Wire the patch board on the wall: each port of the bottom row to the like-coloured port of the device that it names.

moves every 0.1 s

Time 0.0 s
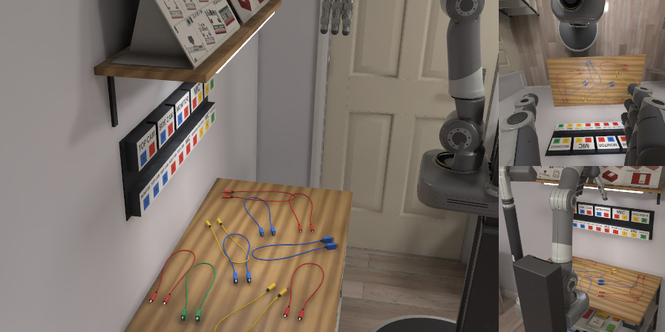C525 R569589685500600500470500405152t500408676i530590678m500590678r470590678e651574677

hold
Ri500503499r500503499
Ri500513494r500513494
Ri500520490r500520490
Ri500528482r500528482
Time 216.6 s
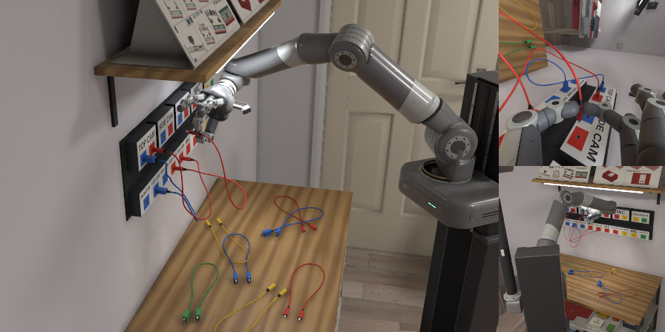C525 R467659639461540417492409460002t500484657i530594676m500509660r470595676e571598643

hold
hold
hold
hold
hold
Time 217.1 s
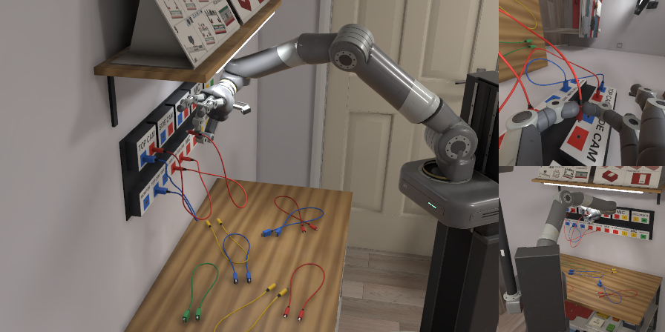C525 R467659639461540417492409460002t500484657i530594676m500509660r470595676e571598643

R498500501
R495499501
R490499503
R485499504499500500500
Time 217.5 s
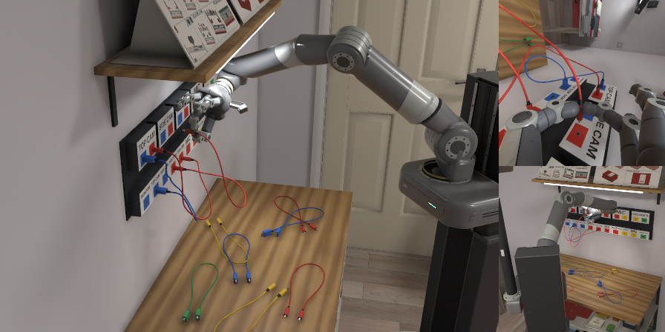C525 R465658639461540417492409459002t500484657i530594676m500509660r470595676e570600644

R484500505
R485500504
R489499503
R492499502
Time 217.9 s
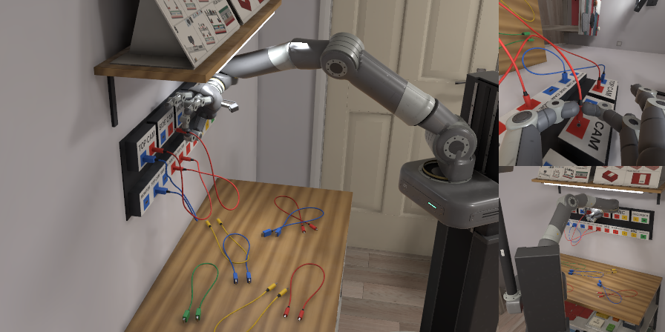C525 R458658641461540417492409460002t500484657i530594676m500509660r470595676e566605648

R493500501
R493500501
R494499503
R496499504
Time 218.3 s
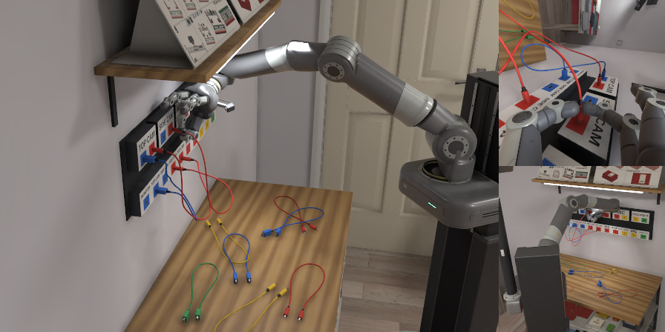C525 R455658642461540417492409460002t500484657i530594676m500509660r470595676e564608649

R498498505
R499497506
R499497506
R499497506500501500500
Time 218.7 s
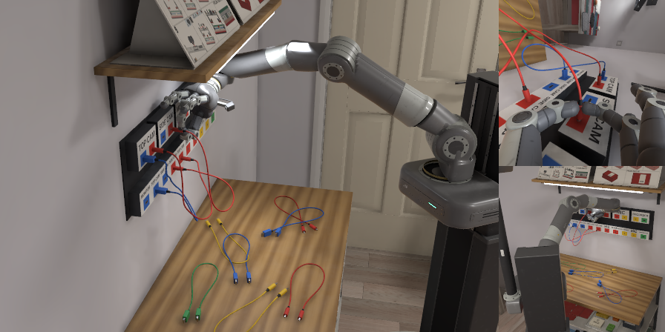C525 R455658643462540417492409460003t500483657i530594676m500509660r470595676e564608650

hold
hold
R498498504
R496498505
R494498505
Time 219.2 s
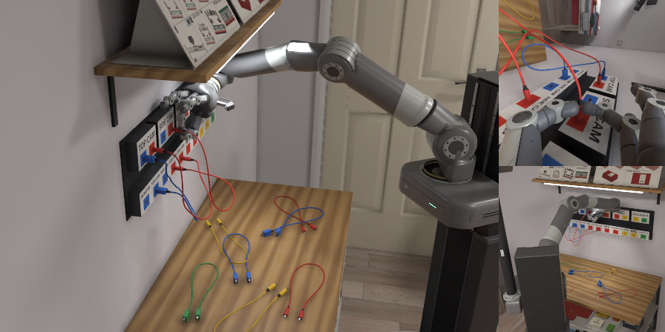C525 R455658643462540417491409460003t500483657i530594676m500509660r470595676e564608651

R493498505
R495498505
R496498505
hold
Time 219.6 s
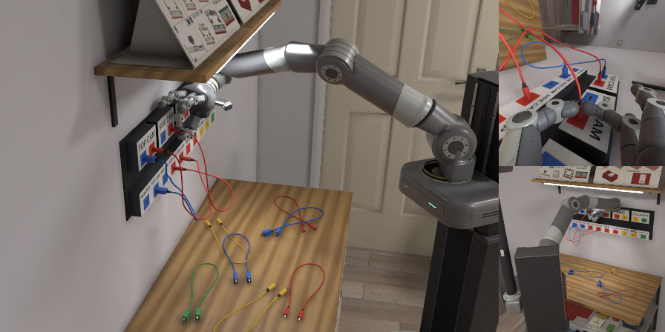C525 R454658643462540417491409460003t500483657i530594676m500509660r470595676e563610652

R497498504
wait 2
R497498504
R496498505
R495498505
R494498505
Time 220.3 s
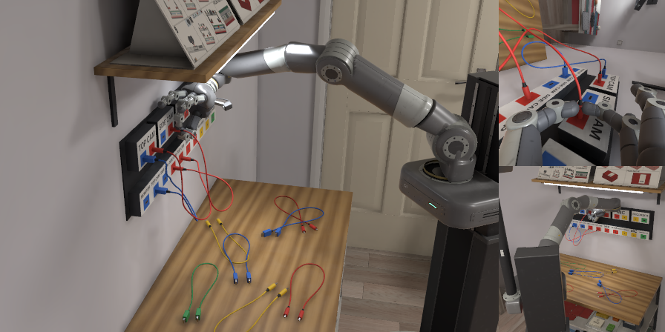C525 R454658643462540417491409460003t500483657i530594676m500509660r470595676e563610652

Rt500518488m500471477
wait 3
R494498504
R493498504
hold
hold
R497499502
